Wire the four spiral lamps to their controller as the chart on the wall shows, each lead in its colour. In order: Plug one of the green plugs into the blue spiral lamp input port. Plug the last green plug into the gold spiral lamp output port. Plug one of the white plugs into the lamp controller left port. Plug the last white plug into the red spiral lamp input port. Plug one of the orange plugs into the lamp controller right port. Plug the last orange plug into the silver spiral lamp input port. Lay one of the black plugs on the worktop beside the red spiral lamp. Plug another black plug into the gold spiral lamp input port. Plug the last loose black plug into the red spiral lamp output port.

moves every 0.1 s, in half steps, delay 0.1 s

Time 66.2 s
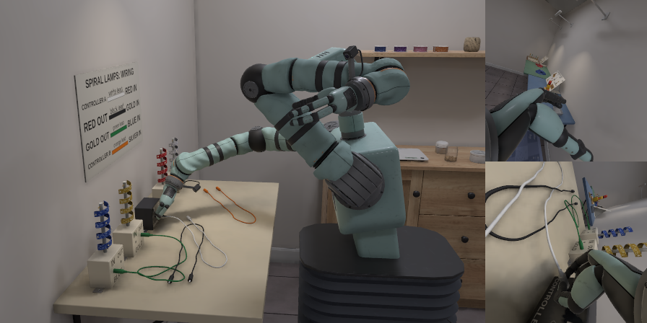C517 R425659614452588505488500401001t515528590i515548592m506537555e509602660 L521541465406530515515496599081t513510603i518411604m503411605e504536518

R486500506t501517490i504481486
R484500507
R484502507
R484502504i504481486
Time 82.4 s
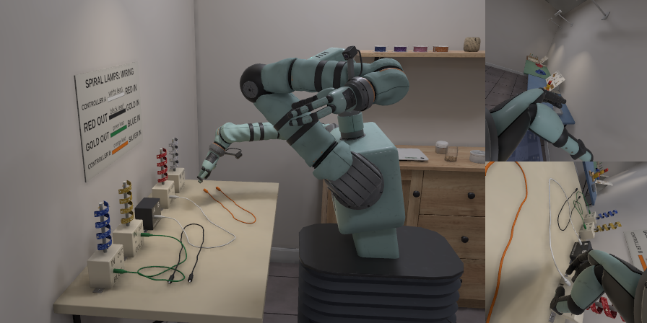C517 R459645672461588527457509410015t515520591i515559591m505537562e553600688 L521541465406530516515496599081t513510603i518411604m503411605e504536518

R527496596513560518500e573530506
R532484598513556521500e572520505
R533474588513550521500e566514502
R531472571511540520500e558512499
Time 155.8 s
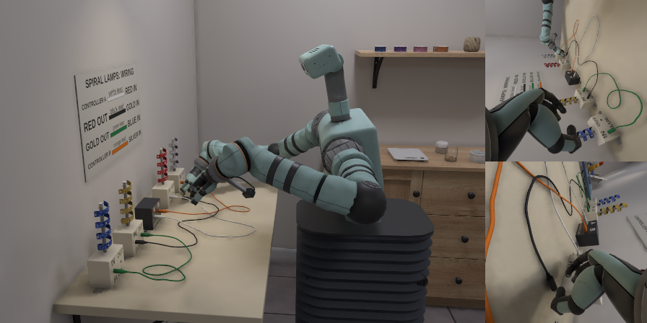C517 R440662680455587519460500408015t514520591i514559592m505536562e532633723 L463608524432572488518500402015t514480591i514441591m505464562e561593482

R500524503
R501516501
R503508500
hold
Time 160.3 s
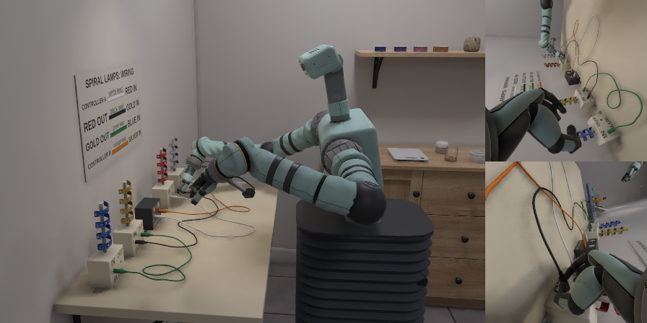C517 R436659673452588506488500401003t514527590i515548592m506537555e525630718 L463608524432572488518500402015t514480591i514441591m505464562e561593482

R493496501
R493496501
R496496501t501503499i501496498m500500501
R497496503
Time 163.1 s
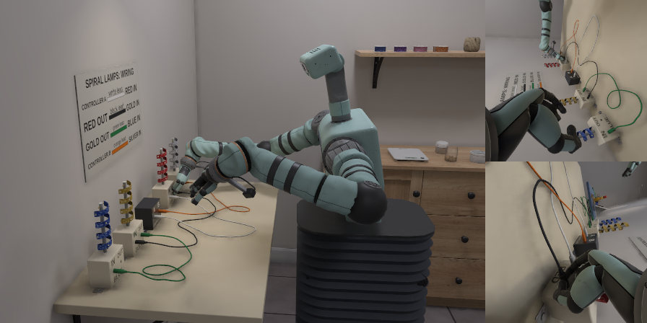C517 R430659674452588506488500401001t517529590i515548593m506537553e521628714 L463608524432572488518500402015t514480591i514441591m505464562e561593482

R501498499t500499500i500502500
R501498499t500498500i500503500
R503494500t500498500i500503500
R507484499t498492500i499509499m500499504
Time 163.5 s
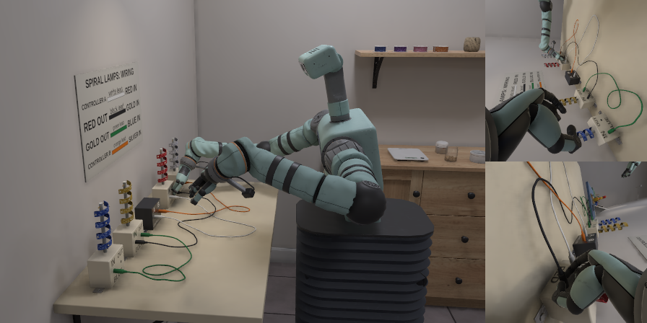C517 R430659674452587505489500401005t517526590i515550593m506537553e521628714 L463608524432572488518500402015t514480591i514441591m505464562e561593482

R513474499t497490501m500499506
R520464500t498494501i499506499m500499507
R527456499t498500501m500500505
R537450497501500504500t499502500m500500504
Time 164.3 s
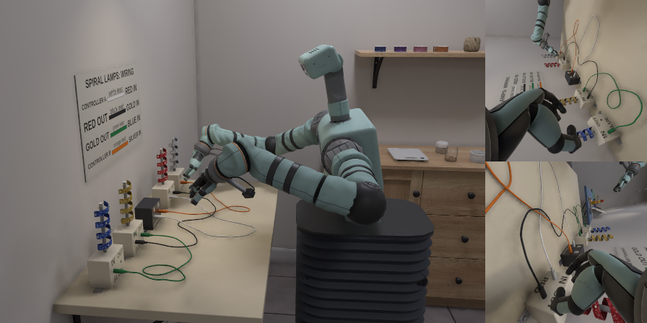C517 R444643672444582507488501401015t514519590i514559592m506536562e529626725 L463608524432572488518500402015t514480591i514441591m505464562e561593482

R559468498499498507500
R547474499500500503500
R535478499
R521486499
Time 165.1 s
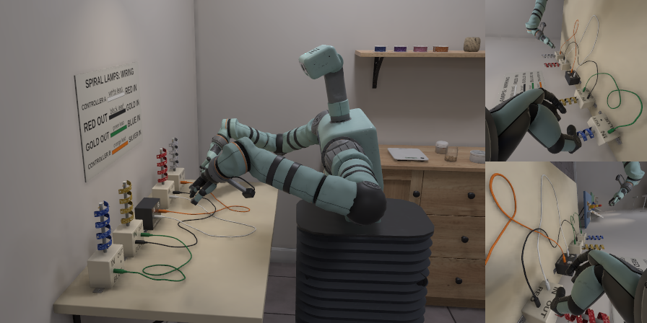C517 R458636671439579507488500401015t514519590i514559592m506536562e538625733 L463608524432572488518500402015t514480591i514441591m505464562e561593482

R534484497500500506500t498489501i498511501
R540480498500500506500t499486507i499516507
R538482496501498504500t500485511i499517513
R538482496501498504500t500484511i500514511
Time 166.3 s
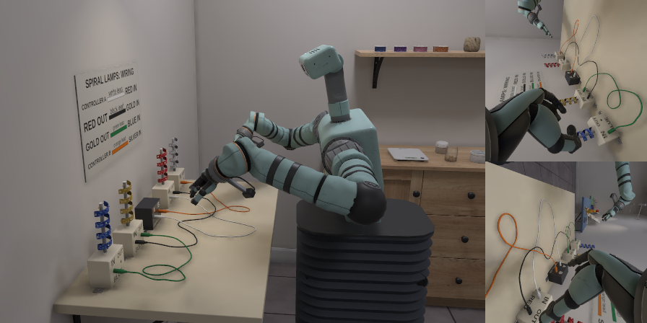C517 R479626669431572508488500401060t513490603i513589604m506536562e550622742 L463608524432572488518500402015t514480591i514441591m505464562e561593482

R506496500
hold
hold
hold
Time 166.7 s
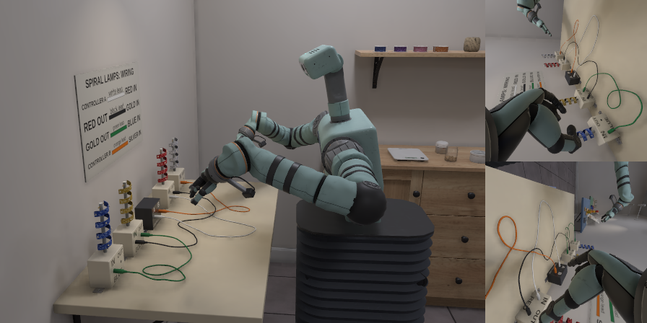C517 R481625669431572508488500401060t513490603i513589604m506536562e550621742 L463608524432572488518500402015t514480591i514441591m505464562e561593482

hold
hold
hold
hold
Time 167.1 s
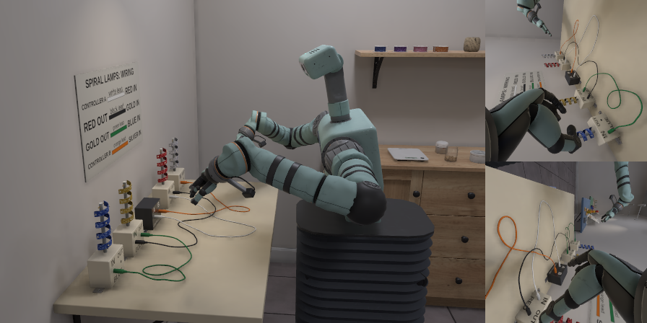C517 R481625669431572508488500401060t513490603i513589604m506536562e550621742 L463608524432572488518500402015t514480591i514441591m505464562e561593482

done
